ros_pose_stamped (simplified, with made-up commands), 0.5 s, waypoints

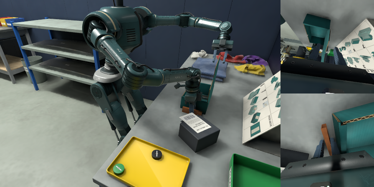R 519 -120 818, 15 -1 -99, 4 100 -1, 22. L 581 185 1011, 3 -64 -77, 100 0 3, 44. Base. Camera 594 -869 1341, -39 77 -50, 89 45 0
right_pose: {position: {x: 0.5186, y: -0.1196, z: 0.8180}, orientation: {x: 0.017, y: 0.997, z: -0.005, w: 0.077}}
right_gripper: {position: 0.0216}
left_pose: {position: {x: 0.5808, y: 0.1850, z: 1.0107}, orientation: {x: 0.670, y: 0.660, z: -0.229, w: 0.251}}
left_gripper: {position: 0.0440}
base: {forward: 0.0000, left: 0.0000, turn_left: 0.000}

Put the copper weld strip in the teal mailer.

right_pose: {position: {x: 0.5187, y: -0.1198, z: 0.8175}, orientation: {x: 0.017, y: 0.997, z: -0.005, w: 0.078}}
right_gripper: {position: 0.0000}
left_pose: {position: {x: 0.5810, y: 0.1850, z: 1.0105}, orientation: {x: 0.670, y: 0.660, z: -0.229, w: 0.252}}
